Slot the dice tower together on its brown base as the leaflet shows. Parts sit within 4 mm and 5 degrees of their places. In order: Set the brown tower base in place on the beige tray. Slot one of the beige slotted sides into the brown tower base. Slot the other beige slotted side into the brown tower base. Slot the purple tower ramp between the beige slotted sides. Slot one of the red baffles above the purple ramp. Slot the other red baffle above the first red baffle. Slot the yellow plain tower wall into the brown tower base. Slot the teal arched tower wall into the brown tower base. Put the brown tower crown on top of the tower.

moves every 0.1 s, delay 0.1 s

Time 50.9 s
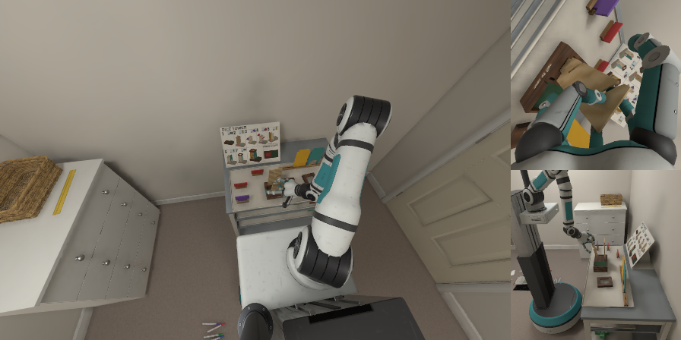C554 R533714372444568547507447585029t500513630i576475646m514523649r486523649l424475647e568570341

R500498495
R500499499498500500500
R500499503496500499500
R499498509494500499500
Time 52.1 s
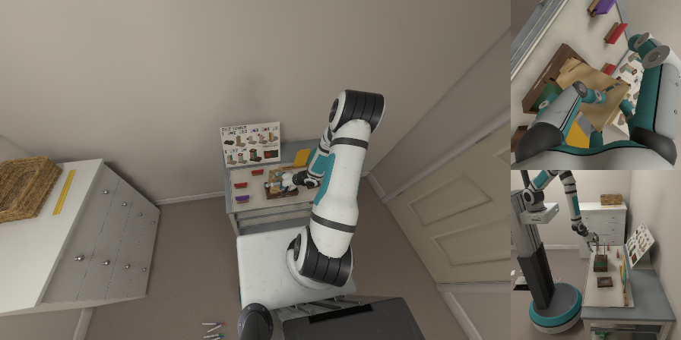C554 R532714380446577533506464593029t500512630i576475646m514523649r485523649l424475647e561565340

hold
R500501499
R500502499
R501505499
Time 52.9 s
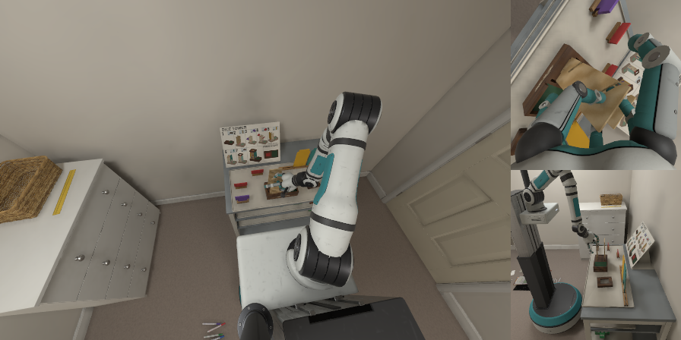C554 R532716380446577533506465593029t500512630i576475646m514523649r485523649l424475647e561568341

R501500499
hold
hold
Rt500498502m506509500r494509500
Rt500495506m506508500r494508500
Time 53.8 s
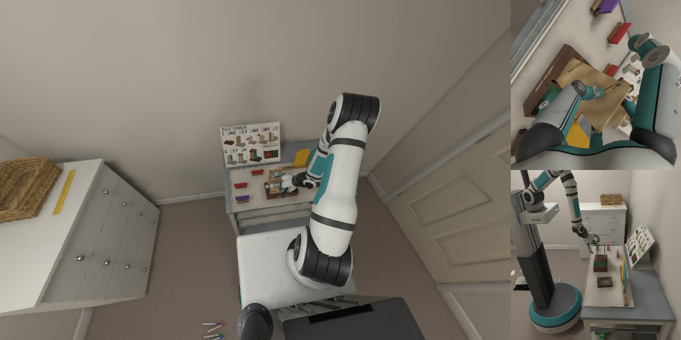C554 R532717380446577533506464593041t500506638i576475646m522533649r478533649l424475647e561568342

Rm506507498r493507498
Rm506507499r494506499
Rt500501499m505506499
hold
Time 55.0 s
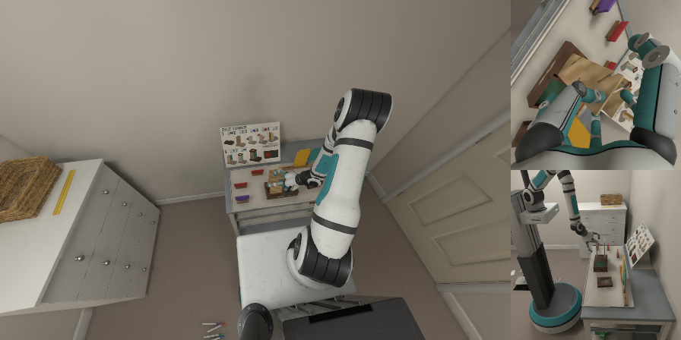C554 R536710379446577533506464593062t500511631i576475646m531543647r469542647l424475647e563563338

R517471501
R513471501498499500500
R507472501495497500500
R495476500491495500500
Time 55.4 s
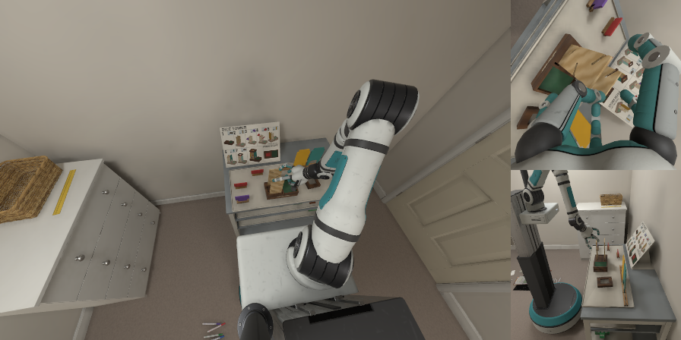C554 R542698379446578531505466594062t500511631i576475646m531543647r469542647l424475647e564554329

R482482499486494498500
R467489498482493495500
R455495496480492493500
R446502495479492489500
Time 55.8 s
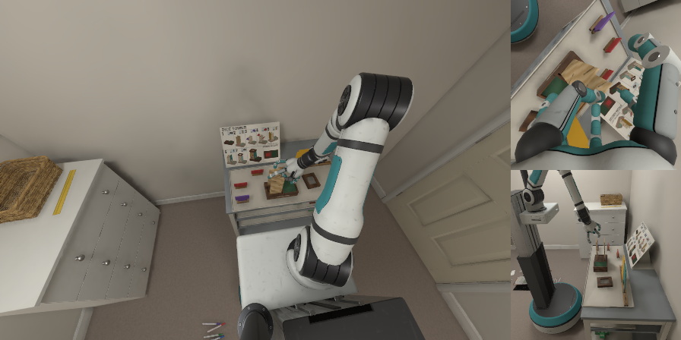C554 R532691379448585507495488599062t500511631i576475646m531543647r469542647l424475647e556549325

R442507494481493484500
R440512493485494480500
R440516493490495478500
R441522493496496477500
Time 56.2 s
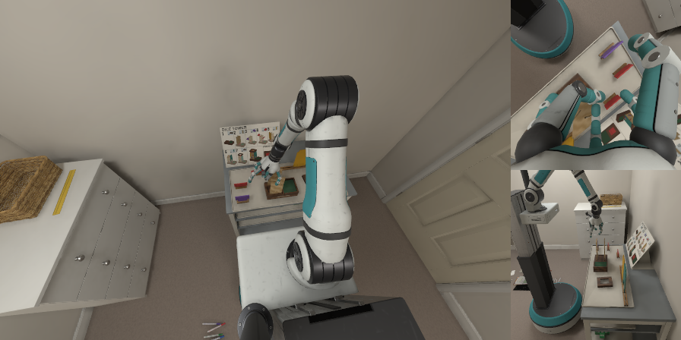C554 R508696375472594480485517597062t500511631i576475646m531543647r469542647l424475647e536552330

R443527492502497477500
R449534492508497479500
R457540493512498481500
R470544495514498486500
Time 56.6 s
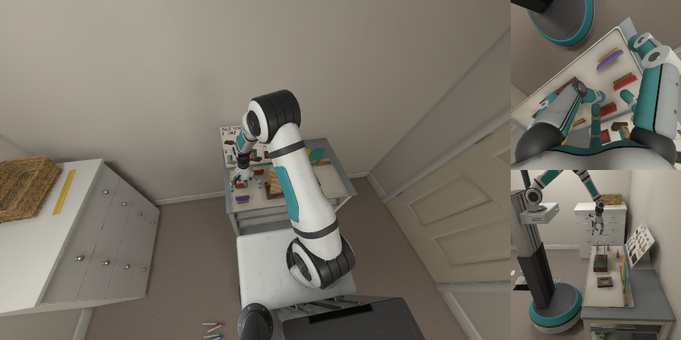C554 R485710373507598484486517598062t500511631i576475646m531543647r469542647l424475647e512562332

R482544496514498491500
R493538497511499495500
R500529499507500498500
R503519500
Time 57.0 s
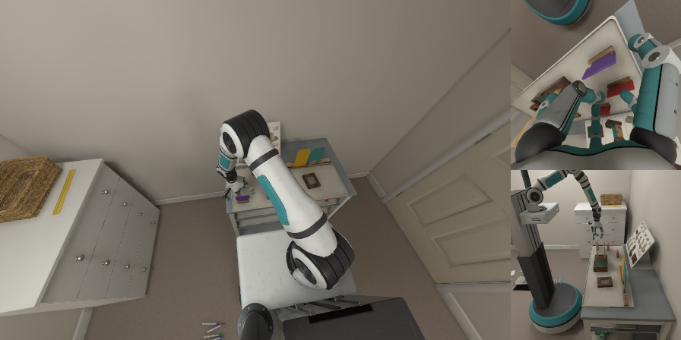C554 R478728372520598501485502599062t500511631i576475646m531543647r469542647l424475647e495575333

R504510499501500500500
R503503499501500500500
hold
hold
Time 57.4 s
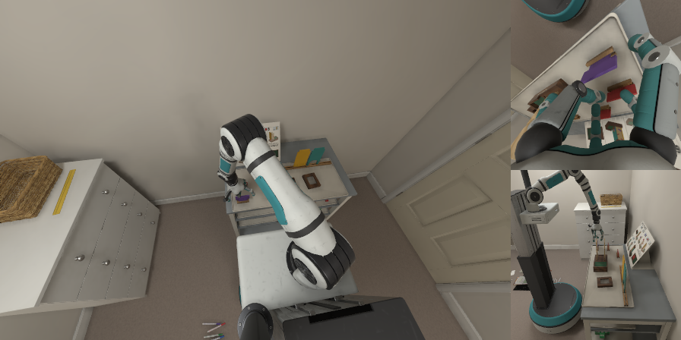C554 R478732372521598503485500599062t500511631i576475646m531543647r469542647l424475647e493579334

hold
hold
hold
R503500500
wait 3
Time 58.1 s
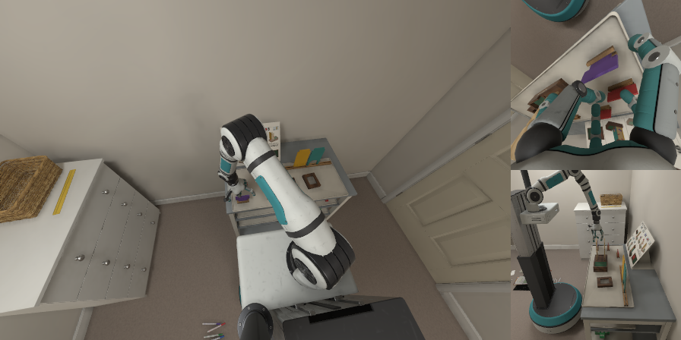C554 R479732373521598503485500599062t500511631i576475646m531543647r469542647l424475647e494579334

Rt500479515i486505502m494491501r506491501l513505502
Rt500485507m496494503r504494503
Rt500486505i487504501m496494503r504494503l512504501
Rt500487502i492503500m495494502r505493502l508502500
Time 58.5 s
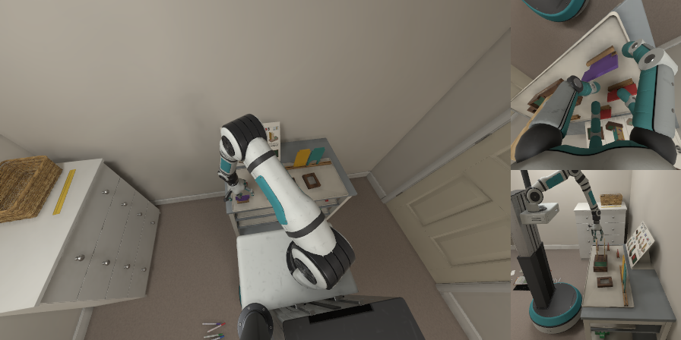C554 R479732373521598503485500599048t500497640i565479648m527538649r473537649l434479648e494579334

Rt500482505i494502499m494491501r507491500l507502499
Rt500481506i495502499m493490500r508490499l506502499
Rt500483504m493490499r508489498
Rm492489497r508489497
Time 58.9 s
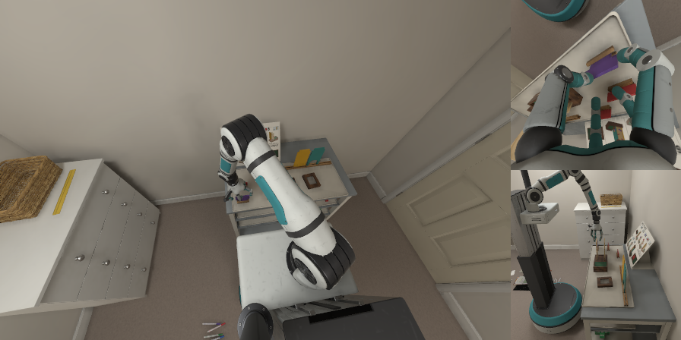C554 R479732373521598503485500599046t500478645i557481647m521529650r480528650l442481647e494579334

Rm492489497r507490497
Rr505493498
hold
hold
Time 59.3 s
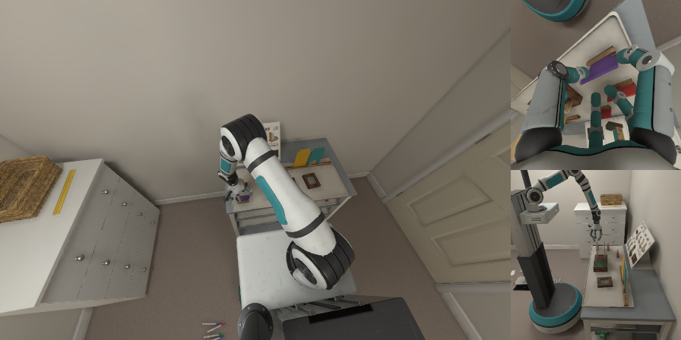C554 R479732373521598503485500599033t500470646i557482647m513518647r487518647l443482647e494579334

R502501499
R503505499
R504511500
R504515500
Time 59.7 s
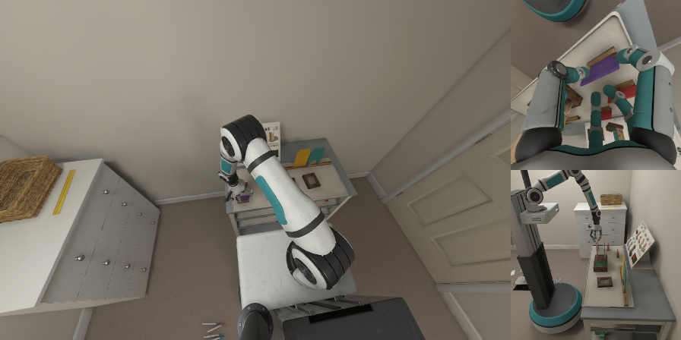C554 R480734372521598503485500599032t500470646i557482647m512517647r488516646l443482647e494580335

R505517500
R505516500
R504512500
R502507500
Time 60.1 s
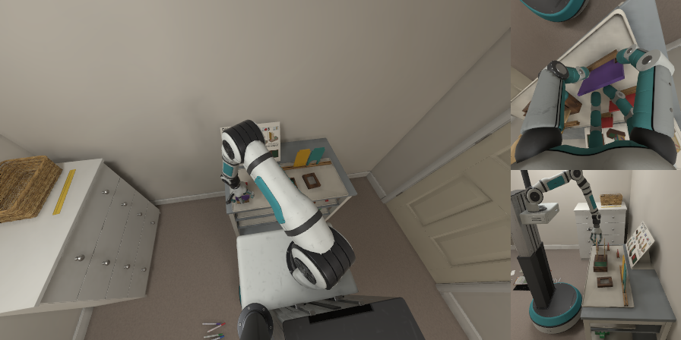C554 R481742373521598503485500599032t500470646i557482647m512517647r488516646l443482647e493586337

R502503499
hold
hold
hold
Rt500511502m495494500r505494500
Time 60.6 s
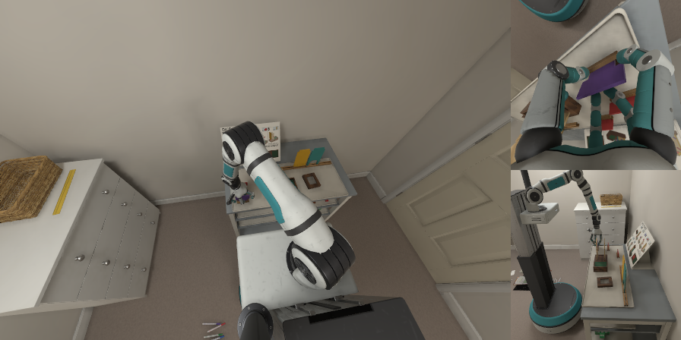C554 R481743373521598503485500599032t500470646i557482647m512517647r488516646l443482647e493588338

hold
Rt500511502m495494500r504494500
Rt500514499
Rt500514497
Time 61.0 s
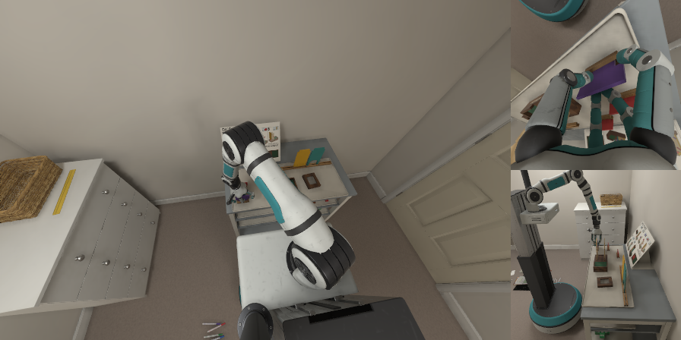C554 R481743373521598503485500599015t500481649i557482647m508511647r492511647l443482647e493588338

hold
hold
Rt500506497m500498499
Rt500508496r502498499
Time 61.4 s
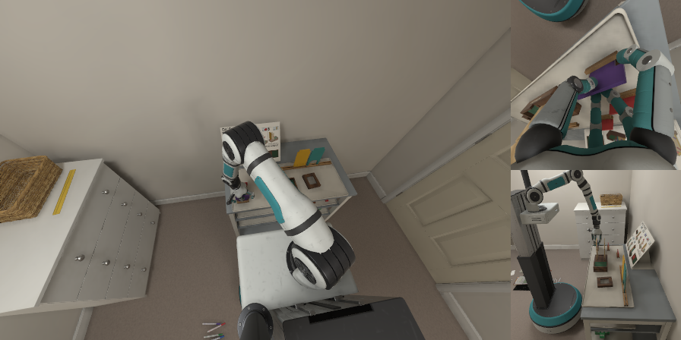C554 R481743373521598503485500599007t500491647i557482647m507511647r492511647l443482647e493588338

Rt500509495m500496498r502497499
Rt500510494m499495497r503495498
Rt500509494m499493496r502493497
Rm498492496r502492496
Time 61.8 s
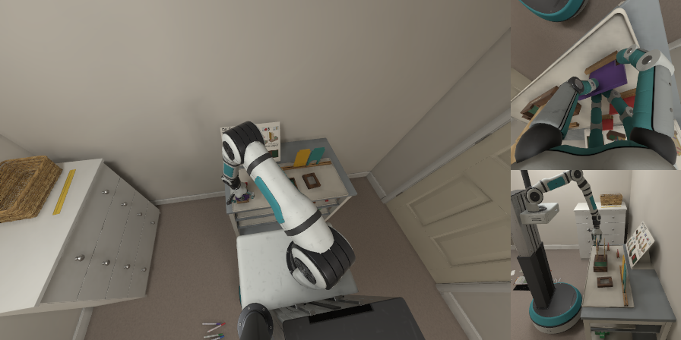C554 R481743373521598503485500599006t500494646i557482647m508511647r493512648l443482647e493588338

R501497499
R501494499
R501489499
R501484499
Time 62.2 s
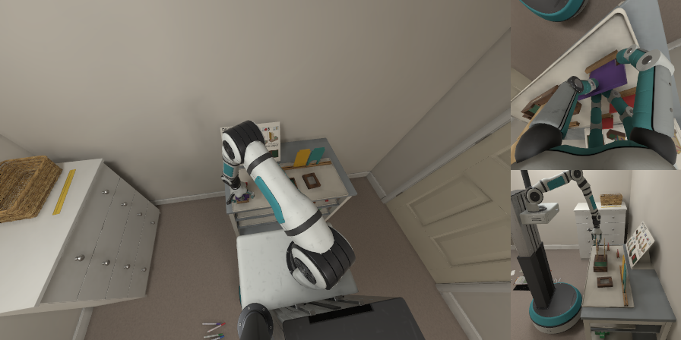C554 R481742373521598503485500599006t500493646i557482647m508511647r493511647l443482647e493587338

R501477500500499500500
R501473499499498499500
R502472500498494497500
R503474502497489494500
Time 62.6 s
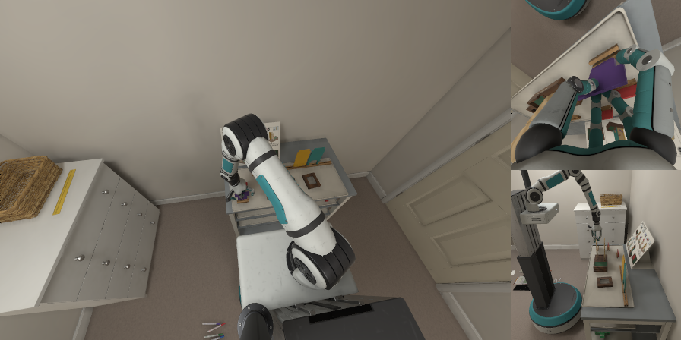C554 R481732373522598503482501598006t500494645i557482647m508511647r493511647l443482647e495580335

R504479504494483491500
R505484506492477488500
R508489508491473485500
R511493510490470483500
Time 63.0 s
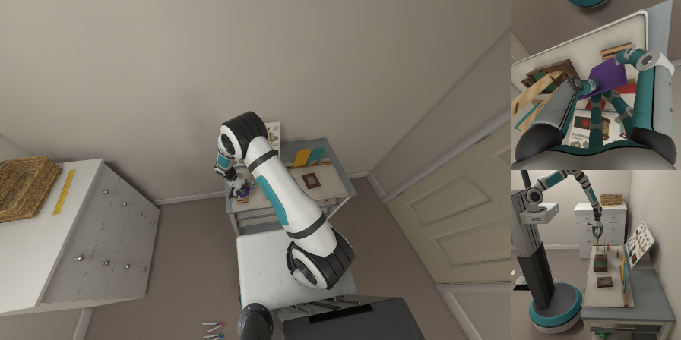C554 R483723375535594502456514588006t500494645i557482647m508511647r493511647l443482647e494576333

R512497511489470482500
R512499512489471482500
R513501511489472481500
R514503510489472480500
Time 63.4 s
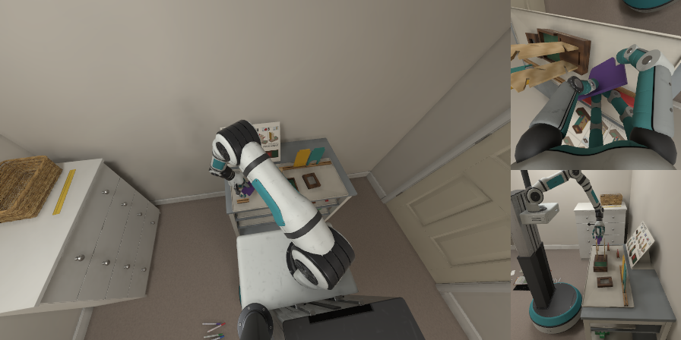C554 R489722381557582508430543557006t500494645i557482647m508511647r493511647l443482647e490583333

R515505509488472480500
R515505509488474479500
R516506508489476479500
R517508506490478480500
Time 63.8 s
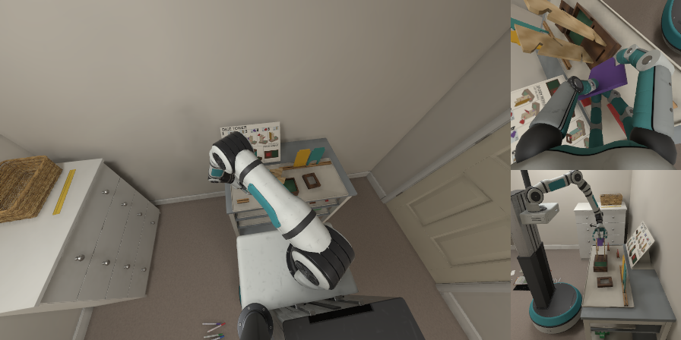C554 R496724386574564521433572517006t500494645i557482647m508511647r493511647l443482647e485594334

R517509504492483483500
R517509503494488488500
R516507502497493493500
R513506501
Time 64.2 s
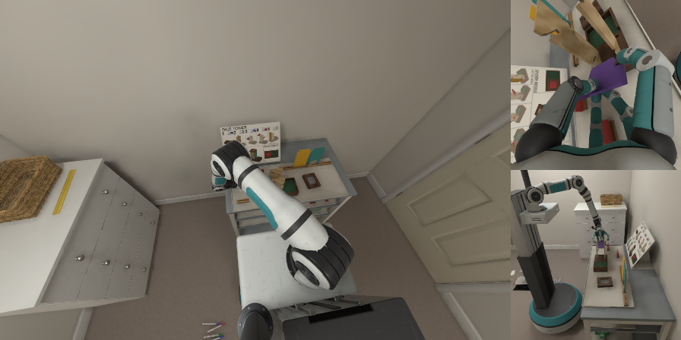C554 R503728388580550532449586493006t500494645i557482647m508511647r493511647l443482647e483604335

R508503500
R505501499
R503500499500499500500
hold
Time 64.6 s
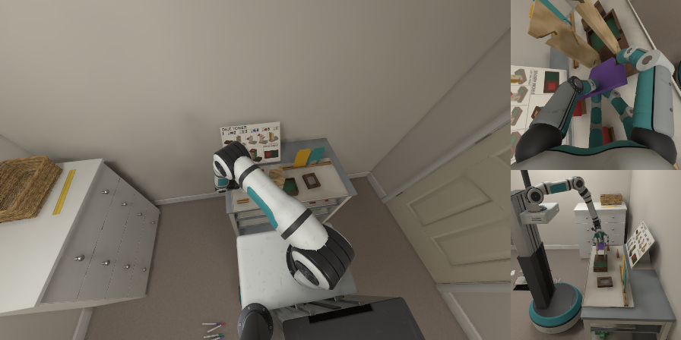C554 R506729389581549533450587493006t500494645i557482647m508511647r493511647l443482647e484606336

R501499499500500500500
hold
hold
R504500500500500502500
R507501500500500504500
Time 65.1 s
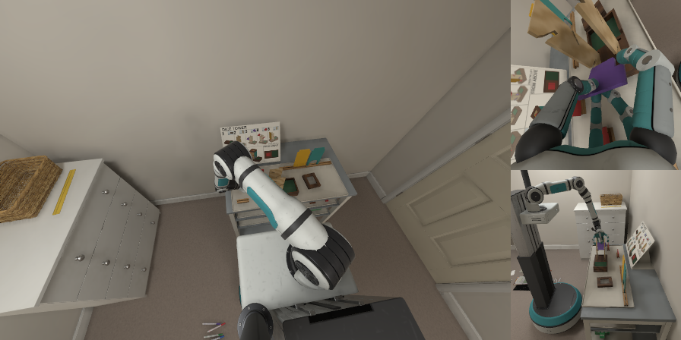C554 R506729389580549533450586492006t500494645i557482647m508511647r493511647l443482647e484606336

R512503501499499505500
R515505502
R516507502500500502500
R516508501
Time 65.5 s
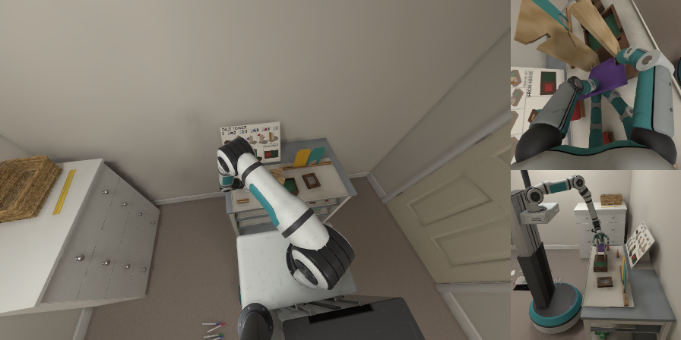C554 R511732390577554534446584491006t500494645i557482647m508511647r493511647l443482647e486603338

R515507501
R513506501
R509504501
R506502500
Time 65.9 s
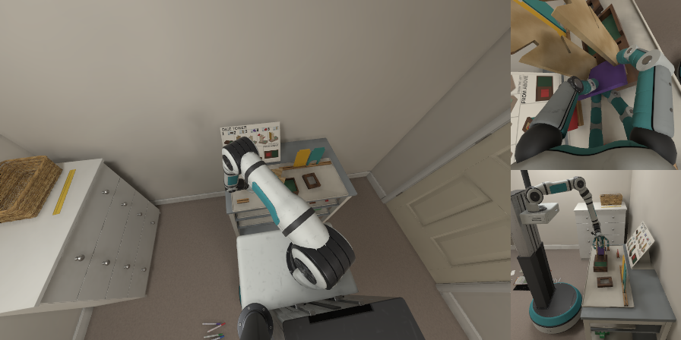C554 R516735391577554533445583491006t500494645i557482647m508511647r493511647l443482647e489605341

R504501499
hold
hold
hold
R504500500
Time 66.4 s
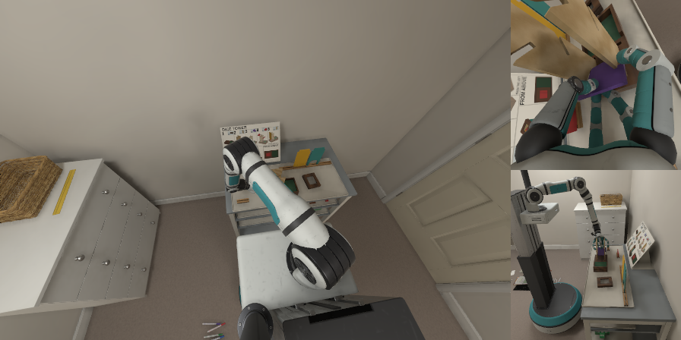C554 R517736391577554533445583491006t500494645i557482647m508511647r493511647l443482647e490606341

R508503501
R512506501
R515507501
R515506501499500500500
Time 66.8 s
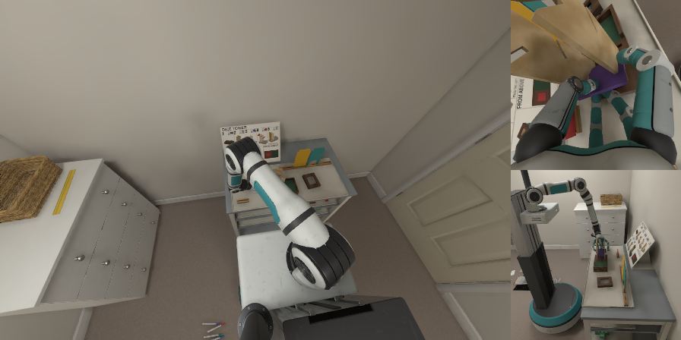C554 R521738391577554533445583491006t500494645i557482647m508511647r493511647l443482647e492607342

R513505501
R510504501
R506502500
R503500500
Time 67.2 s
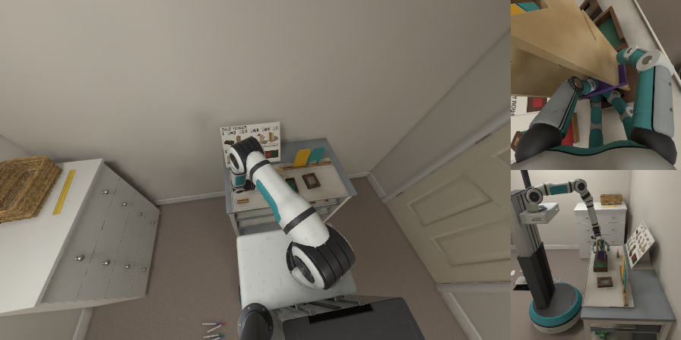C554 R526740392577554533445583491006t500494645i557482647m508511647r493511647l443482647e494609345

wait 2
Rt500492500m505506500r495506500
Rt500489499
Rm505506500r495506500
Rt500489499m504505501r496505501
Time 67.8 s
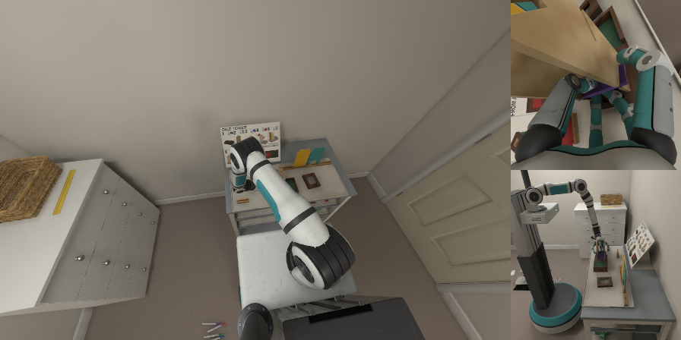C554 R526741392577554533445583491014t500488645i557482647m510514646r491514647l443482647e495609345

Rt500485501m501502500r499502500
R501500499t500487502m499500500r500500499
Rm499499500
Rr500499500
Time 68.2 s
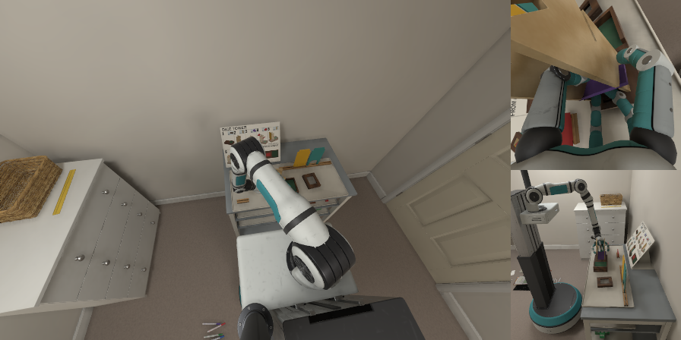C554 R526741392577554533445583491031t500472645i557482647m513518647r488517647l443482647e495609345

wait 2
R499497498
R496495497
R490491495
R485488492
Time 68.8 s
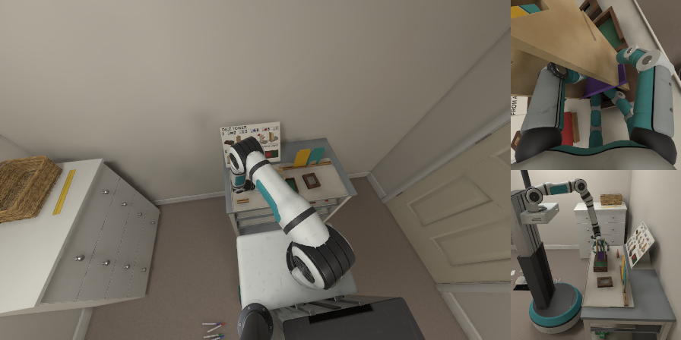C554 R525740392577554533445583491032t500470646i557482647m512517647r488517647l443482647e494609344

R480485490500504502500
R478482490499508503500
R476479493499514506500
R475478496498521509500
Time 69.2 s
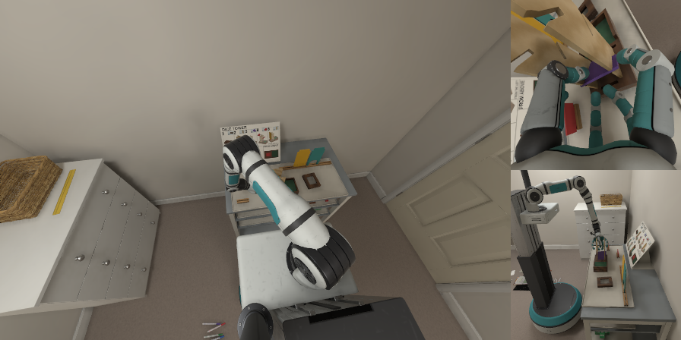C554 R516734388578556528443582493032t500470646i557482647m512517647r488517647l443482647e490603341

R476478502498527512500
R479478509498530515500
R485480518498532517500
R492484526499532518500
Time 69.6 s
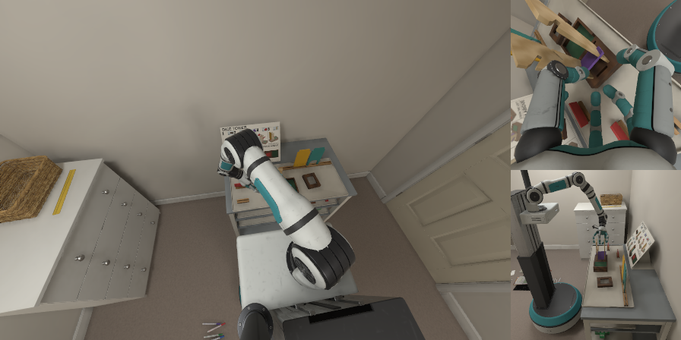C554 R506725388572569499431571515032t500470646i557482647m512517647r488517647l443482647e493597341

R501489532501531519500
R507493535502531519500
R512498536503530520500
R514503536504530520500
